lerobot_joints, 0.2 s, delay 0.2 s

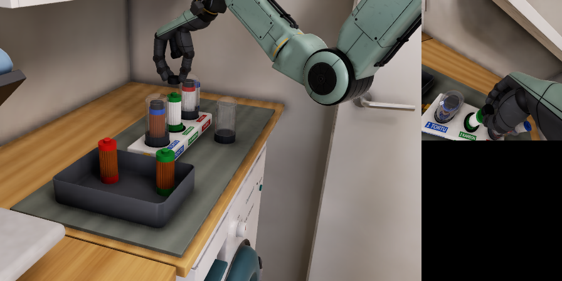R joints 8 23 98 11 -86 -15, 699 -27 196, -1 1 -100, 98 18 -1, 23, tips 19 32 149, 31 75 151, 8 74 149, -13 52 68. Torso joints 825. Camera -35 692 474, 59 -70 -41, -75 -66 4
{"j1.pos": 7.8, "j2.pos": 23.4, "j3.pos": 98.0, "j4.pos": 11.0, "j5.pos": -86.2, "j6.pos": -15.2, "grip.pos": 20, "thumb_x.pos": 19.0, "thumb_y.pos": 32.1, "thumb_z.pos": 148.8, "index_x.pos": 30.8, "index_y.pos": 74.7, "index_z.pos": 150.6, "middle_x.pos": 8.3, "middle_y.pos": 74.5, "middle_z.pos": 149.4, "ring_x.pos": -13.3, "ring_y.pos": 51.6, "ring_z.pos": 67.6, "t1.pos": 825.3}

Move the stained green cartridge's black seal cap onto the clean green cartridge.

{"j1.pos": 8.4, "j2.pos": 23.2, "j3.pos": 95.2, "j4.pos": 10.9, "j5.pos": -82.8, "j6.pos": -15.6, "grip.pos": 7, "thumb_x.pos": 20.9, "thumb_y.pos": 45.9, "thumb_z.pos": 145.8, "index_x.pos": 29.3, "index_y.pos": 65.8, "index_z.pos": 148.1, "middle_x.pos": 8.1, "middle_y.pos": 69.7, "middle_z.pos": 147.6, "ring_x.pos": -13.3, "ring_y.pos": 51.7, "ring_z.pos": 67.6, "t1.pos": 825.3}
